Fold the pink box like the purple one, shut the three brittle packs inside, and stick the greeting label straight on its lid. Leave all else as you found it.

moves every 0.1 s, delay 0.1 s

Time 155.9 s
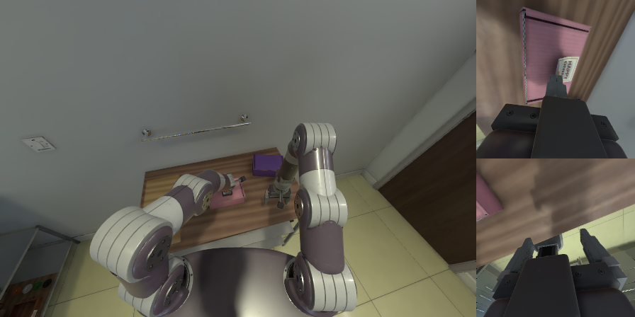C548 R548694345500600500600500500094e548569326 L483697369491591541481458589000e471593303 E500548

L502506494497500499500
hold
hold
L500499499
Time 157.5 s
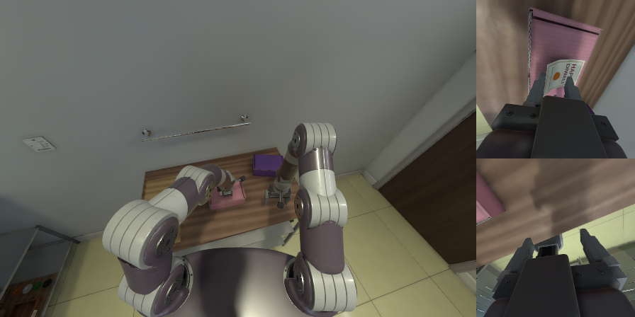C548 R548694345500600500600500500094e548569326 L483700367494596528478472593040e472590311 E500548

L500503498487500497500
L500502497487500497500
L500502497488500497500
L501502497488501497500
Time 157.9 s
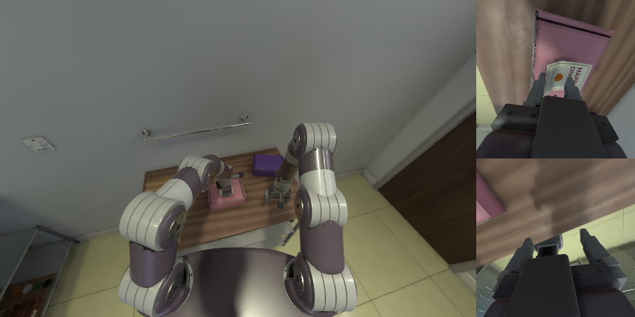C548 R548694345500600500600500500094e548569326 L483702366498600508477492597040e471592319 E500548

L500501498490500498500
L500501498492500498500
L500501498495500499500
hold
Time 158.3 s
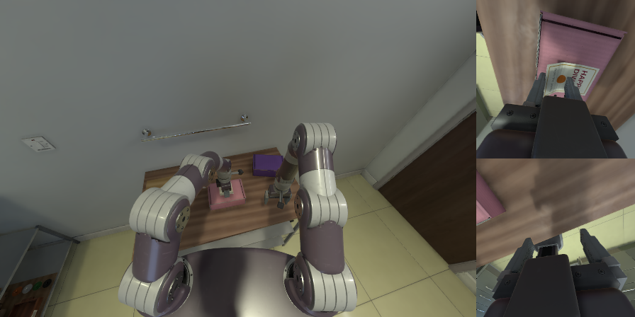C548 R548694345500600500600500500094e548569326 L484703366501600494478507597040e470596322 E500548

hold
hold
hold
hold
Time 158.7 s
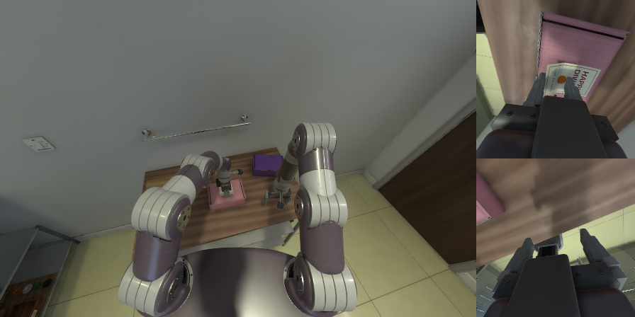C548 R548694345500600500600500500094e548569326 L484703366501600493478507597040e470596322 E500548

L500500498500500499507
L500502496
L500507496500500500500
L501511497
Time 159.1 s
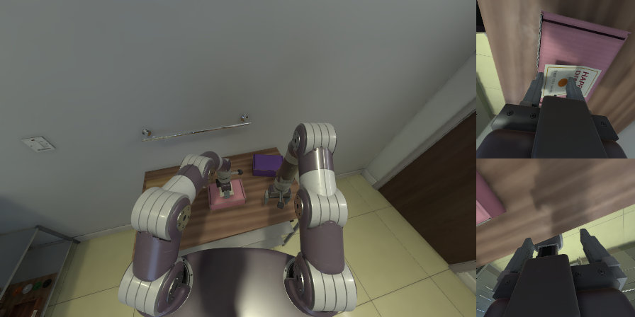C548 R548694345500600500600500500094e548569326 L484704365502600493478507597047e470597322 E500548

L500512498
L500509498
L500502497
L500496496
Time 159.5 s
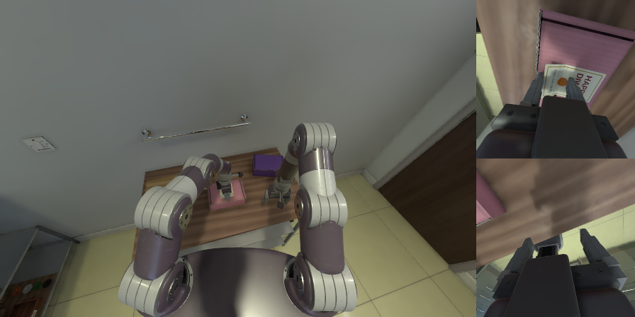C548 R548694346500600500600500500094e548569326 L484707365502600494478507597047e471599323 E500548

L501491493501500500500
L502487491503500501500
L501491492
L500496497501500500500
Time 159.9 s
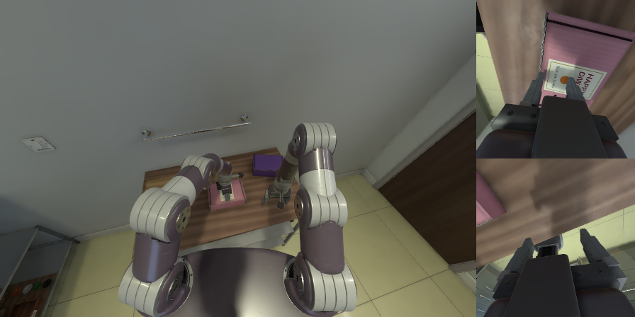C548 R548694345500600500600500500094e548569326 L485704362501600496478504597047e471594320 E500548

hold
hold
hold
hold
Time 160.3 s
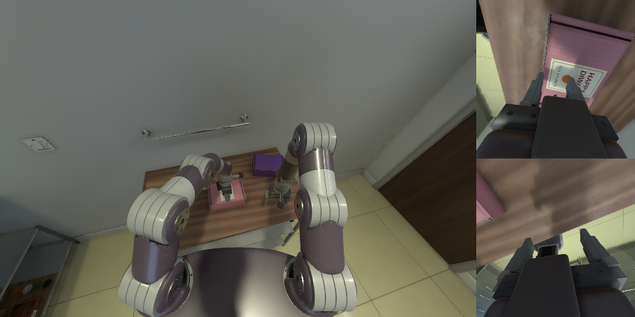C548 R548694345500600500600500500094e548569326 L485704362501600496478504597047e471594320 E500548

L497501506503500501500
L495503513506500501500
L496506513505500501500
L497510508503500501500
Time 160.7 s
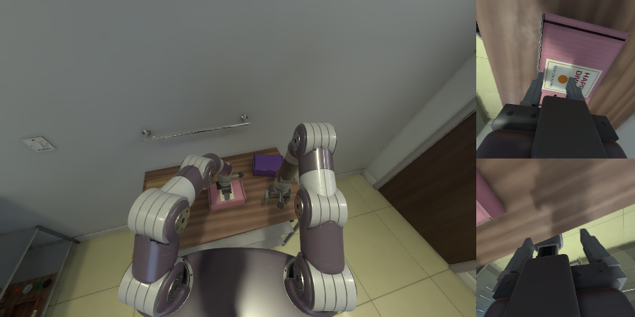C548 R548694345500600500600500500094e548569326 L483705366500600501478499597047e471596321 E500548

L498511504
L499509500
L500502498
L500497500
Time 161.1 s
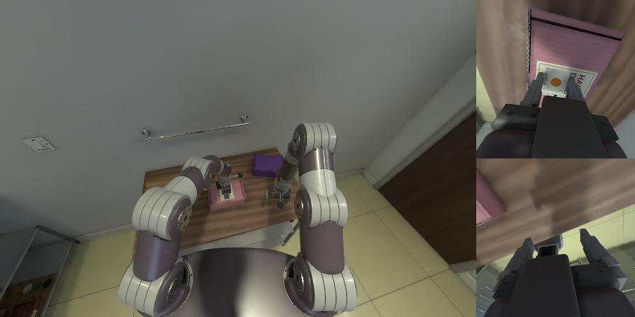C548 R548694346500600500600500500094e548569326 L483708368499600504478496597047e471598322 E500548

L498496508
L496497515
L497503510
L499506503
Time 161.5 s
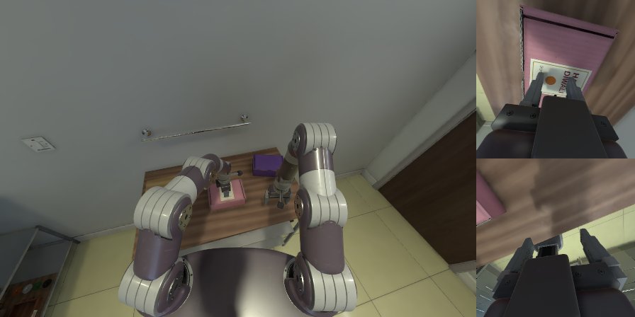C548 R548694345500600500600500500094e548569326 L482707372499600503478497597047e470600324 E500548

L499502498
L499497500
L497496508
L496497515
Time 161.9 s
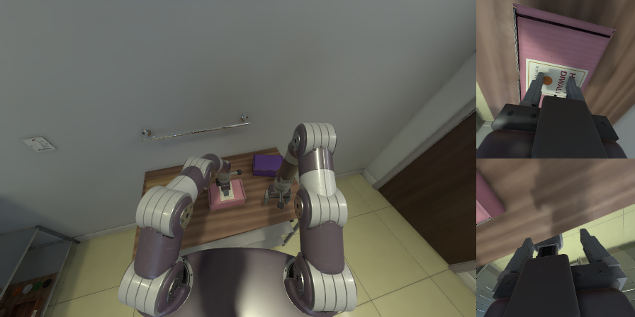C548 R548694345500600500600500500094e548569326 L482707373499600503478497597047e470600324 E500548

L497503509
L499506502
L500502499
L500498499
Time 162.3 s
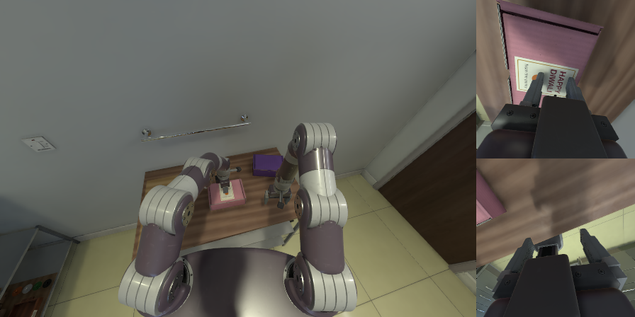C548 R548694346500600500600500500094e548569326 L481708377499600504478496597047e469603326 E500548

L500497499
hold
hold
hold
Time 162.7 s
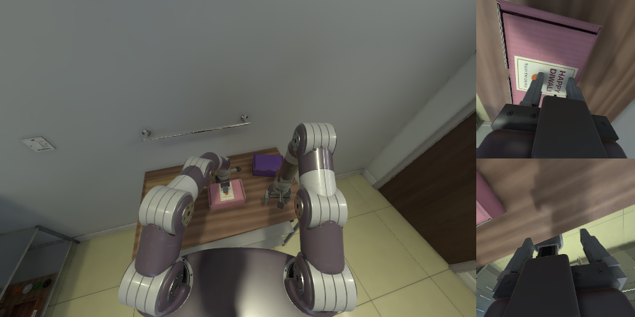C548 R548694345500600500600500500094e548569325 L481707377499600503478497597047e469602325 E500548

hold
L499478498500500500533
L498459495
L496456484
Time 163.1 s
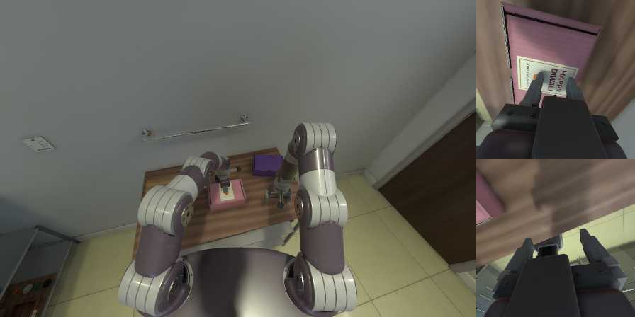C548 R548694345500600500600500500094e548569325 L481698376499600503478496597080e469594323 E500548

L494463471
L491471462
L490477457
L489480455
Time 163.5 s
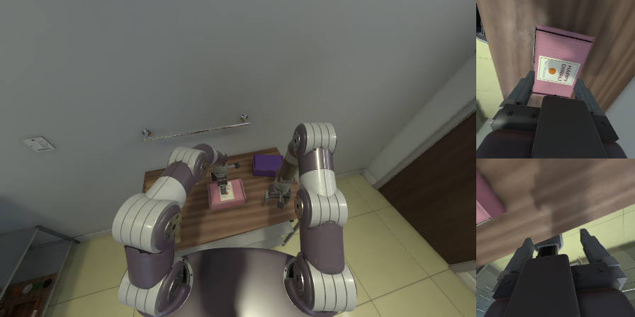C548 R548694345500600500600500500094e548569326 L478686364499600504478496597080e466577313 E500548

L490482458
L494489473499500500500
L498496489
hold
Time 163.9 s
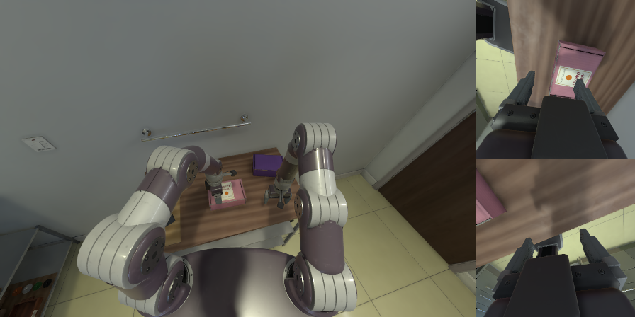C548 R548694346500600500600500500094e548569327 L475680351499600504478496597080e464570305 E500548

hold
hold
hold
hold
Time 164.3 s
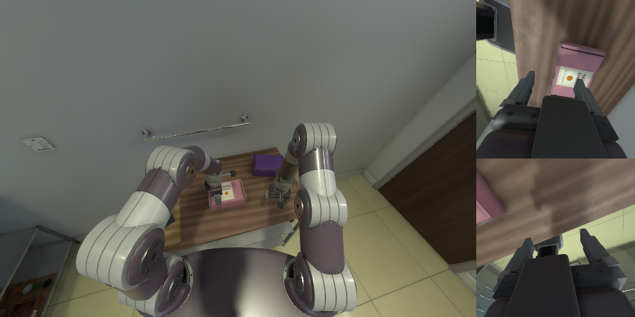C548 R548694345500600500600500500094e548569326 L475681350499600503478497597080e464570304 E500548

hold
L500499499
hold
hold
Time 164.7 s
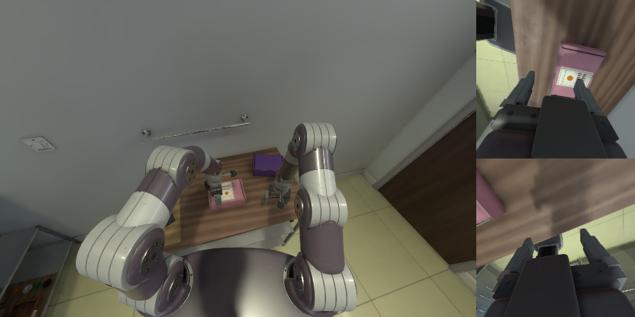C548 R548694345500600500600500500094e548569326 L475681350499600503478497597080e464570305 E500548

hold
hold
hold
hold
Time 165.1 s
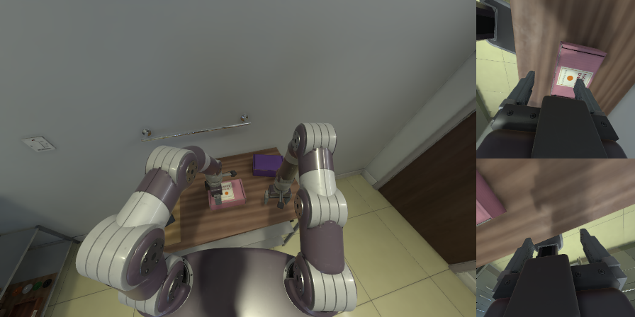C548 R548694345500600500600500500094e548569326 L475681350499600503478497597080e464570305 E500548

hold
hold
hold
hold
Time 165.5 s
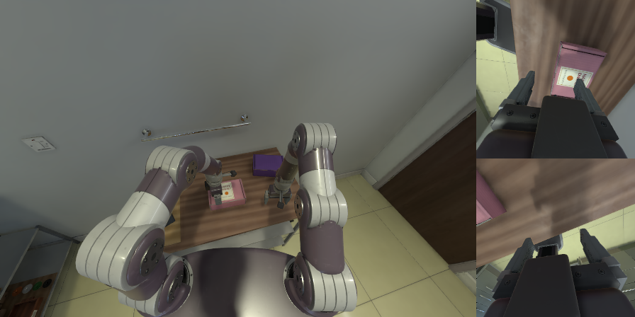C548 R548694345500600500600500500094e548569326 L475681350499600503478497597080e464570305 E500548

done
